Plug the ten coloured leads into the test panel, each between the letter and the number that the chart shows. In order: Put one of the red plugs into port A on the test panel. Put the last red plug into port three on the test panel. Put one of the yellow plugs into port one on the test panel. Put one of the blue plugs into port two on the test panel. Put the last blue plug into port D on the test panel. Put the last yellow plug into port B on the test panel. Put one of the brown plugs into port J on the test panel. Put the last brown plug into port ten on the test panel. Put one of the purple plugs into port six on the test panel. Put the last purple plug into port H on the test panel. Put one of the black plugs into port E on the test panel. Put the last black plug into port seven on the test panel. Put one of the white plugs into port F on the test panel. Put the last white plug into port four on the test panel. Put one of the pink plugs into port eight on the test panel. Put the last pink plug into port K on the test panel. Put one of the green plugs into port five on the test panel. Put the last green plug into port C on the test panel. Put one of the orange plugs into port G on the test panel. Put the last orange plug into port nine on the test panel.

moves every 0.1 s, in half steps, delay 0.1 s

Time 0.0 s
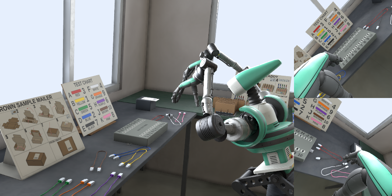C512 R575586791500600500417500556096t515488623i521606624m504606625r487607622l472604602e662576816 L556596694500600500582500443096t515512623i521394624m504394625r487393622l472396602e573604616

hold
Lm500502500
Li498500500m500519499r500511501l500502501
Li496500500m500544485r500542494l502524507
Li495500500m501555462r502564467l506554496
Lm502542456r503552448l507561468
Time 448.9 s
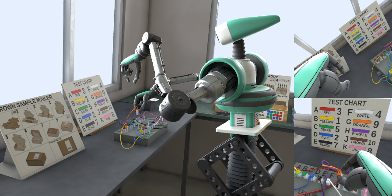C512 R496629760476580445409501541000t514536624i516559625m507545563r489543556l478541551e612572796 L488568663504599514588503452009t515470624i516436625m506457574r490460566l478461560e532577585

R500528502t502513496i502488496
Rt501508498i501492498
Rt501507498i501493498m500500501
R500500500r500500501l500500501
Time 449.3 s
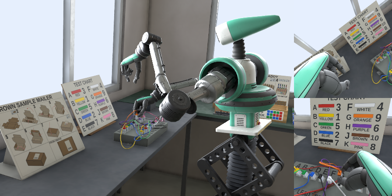C512 R496634759474579444409500541001t514536624i516559626m507545563r489543556l478541551e612577795 L488568663504599514588503452009t515470624i516436625m506457574r490460566l478461560e532576585

Rm500500502
Rl501500501
hold
hold
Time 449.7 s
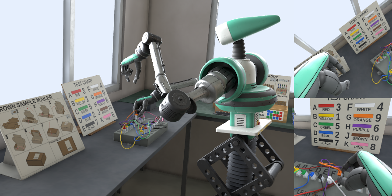C512 R496634759474579444409500541001t513536624i516559626m507545565r490543557l478541552e612577795 L488568663504599514588503452009t515470624i516436625m506457574r490460566l478461560e532577585

hold
hold
hold
hold
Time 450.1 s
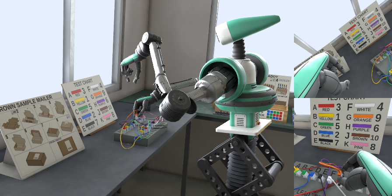C512 R496634759474579444409500541001t513536624i516559626m507545565r490543557l479541552e612577795 L488568663504599514588503452009t515470624i516436625m506457574r490460566l478461560e532577585

hold
hold
hold
hold
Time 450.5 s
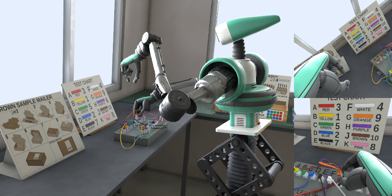C512 R496634760474579444409500541001t513536624i516559626m507545565r490543557l479541552e612577795 L488568663504599514588503452009t515470624i516436625m506457574r490460566l478461560e532577585

hold
hold
hold
hold
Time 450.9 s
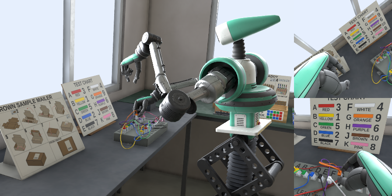C512 R496634760474579444409500541001t513536624i516559626m507545565r490543557l479541552e612577795 L488568663504599514588503452009t515470624i516436625m506457574r490460566l478461560e532577585

hold
hold
hold
hold
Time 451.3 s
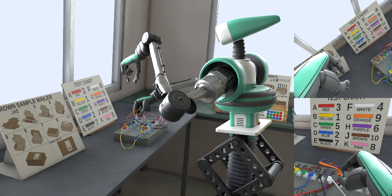C512 R496634760474579444409500541001t513536624i516559626m507545565r490543557l479541552e612577795 L488568663504599514588503452009t515470624i516436625m506457574r490460566l478461560e532577585

R502498496509500495500
R507498491517502490500
R507500489520504486500t501508498
R507506489520504486500
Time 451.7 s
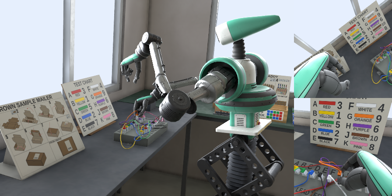C512 R497634759477584450409500542001t513536624i516559626m507545565r490543557l479541552e611576795 L488568663504599514588503452009t515470624i516436625m506457574r490460566l478461560e532577585

R503514492
R500520498t502508498
R496522500
R490514497
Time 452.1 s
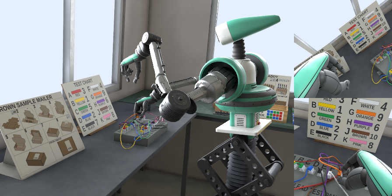C512 R498637758481588457410502543001t514536625i516559626m507545565r490543557l479541552e609575794 L488568663504599514588503452009t515470624i516436625m506457574r490460566l478461560e532577585

R485508492i501491497
R481504492t502510497i502490497
R479502491t502512496i502489496m500500499r500500499l500500499e477496489
R479502493t502513496i502488496
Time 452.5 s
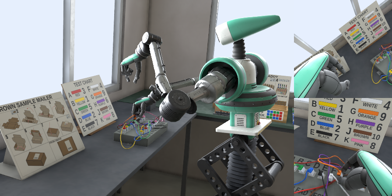C512 R495639757481588456410502543001t515536625i516559626m507545565r490543557l478541552e607577792 L488568663504599514588503452009t515470624i516436625m506457574r490460566l478461560e532577585

R484500496t501509498i501492498m500500498
R494500497t501508498i501493498m500500499
R504500500i501492497m499500500
R512498501i501491497m500500501r500500501l501500501
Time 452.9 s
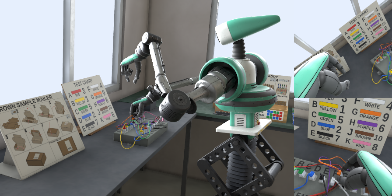C512 R492639756481588456410502543001t515536625i516559626m507545563r490543557l478541551e604576791 L488568663504599514588503452009t515470624i516436625m506457574r490460566l478461560e532577585

R514498502
R514498500i501492498m500500501
R514500500
R514500502
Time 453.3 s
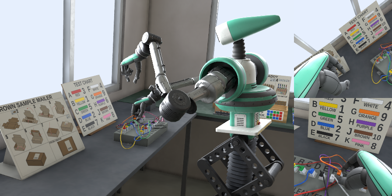C512 R494639756481588457410501543001t515536625i516559626m507545564r490543558l479541552e606576792 L488568663504599514588503452009t515470624i516436625m506457574r490460566l478461560e532576585

R514500502
R514500500
hold
hold
